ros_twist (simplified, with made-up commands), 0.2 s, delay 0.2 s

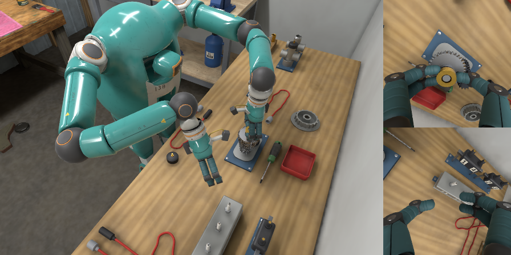R 555 -243 172, 49 -1 -87, 61 -71 35, 42, tips 0 -30 129, 12 29 131, -12 29 131. L 531 8 123, 0 0 -100, -68 73 0, 25, tips 0 22 129, 12 -19 130, -12 -21 130. Base. Camera 753 -599 818, -42 53 -74, 78 63 0

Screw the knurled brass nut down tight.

right_twist: {linear: {x: 0.000, y: 0.000, z: 0.000}, angular: {x: 0.00, y: 0.00, z: 0.00}}
right_gripper: {position: 0.042}
right_thumb: {thumb_x: 0.000, thumb_y: 0.000, thumb_z: 0.000}
right_index: {index_x: 0.000, index_y: 0.000, index_z: 0.000}
right_middle: {middle_x: 0.000, middle_y: 0.000, middle_z: 0.000}
left_twist: {linear: {x: 0.003, y: 0.000, z: 0.001}, angular: {x: 0.00, y: 0.00, z: 1.84}}
left_gripper: {position: 0.030}
left_thumb: {thumb_x: 0.000, thumb_y: 0.018, thumb_z: 0.003}
left_index: {index_x: 0.000, index_y: -0.016, index_z: 0.003}
left_middle: {middle_x: 0.000, middle_y: -0.015, middle_z: 0.003}
cmd_vel: {linear: {x: 0.000, y: 0.000}, angular: {z: 0.00}}
